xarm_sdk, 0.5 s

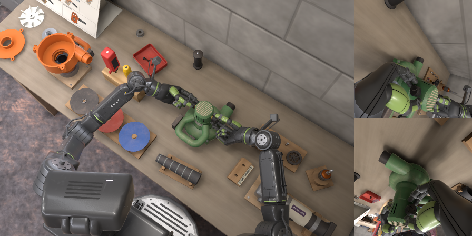R 521 -41 144, 8 100 -1, -17 0 -99, 31, tips 15 24 124, 24 70 125, 6 70 125, -10 40 64, -22 39 56. L 528 67 146, -8 -100 1, -59 5 81, 31, tips 15 -24 124, 24 -70 125, 6 -70 125, -10 -40 64, -22 -39 58. Base. Camera 93 -218 1363, 27 23 -93, 54 -84 -5
right.set_servo_cartesian([520.9, -40.8, 144.5, -90.5, 9.5, -4.7])
right.set_gripper_position(275)
right.move_thumb(14.8, 23.7, 124.3)
right.move_index(24.0, 69.7, 125.3)
right.move_middle(6.1, 69.9, 125.1)
right.move_ring(-10.0, 40.0, 64.4)
right.move_little(-21.7, 39.1, 56.1)
left.set_servo_cartesian([527.6, 67.2, 146.2, 89.3, -36.3, -4.2])
left.set_gripper_position(278)
left.move_thumb(14.8, -23.6, 124.1)
left.move_index(23.6, -69.9, 125.3)
left.move_middle(6.5, -70.1, 125.3)
left.move_ring(-9.8, -39.9, 64.5)
left.move_little(-21.7, -38.8, 58.3)
base.move(0.0, 0.0, 0.0)

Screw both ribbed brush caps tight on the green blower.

right.set_servo_cartesian([520.1, -41.2, 144.9, -91.0, -46.2, -4.1])
right.set_gripper_position(276)
right.move_thumb(14.9, 23.4, 124.3)
right.move_index(24.0, 69.7, 125.2)
right.move_middle(6.2, 69.7, 125.1)
right.move_ring(-10.0, 40.0, 66.3)
right.move_little(-20.7, 39.0, 58.9)
left.set_servo_cartesian([527.6, 66.6, 145.0, 90.2, 19.7, -4.6])
left.move_thumb(15.0, -23.7, 124.1)
left.move_index(23.3, -69.4, 125.2)
left.move_middle(6.5, -70.6, 125.3)
left.move_ring(-9.8, -39.8, 65.7)
left.move_little(-21.5, -39.0, 59.3)
base.move(0.1, 0.2, 0.0)
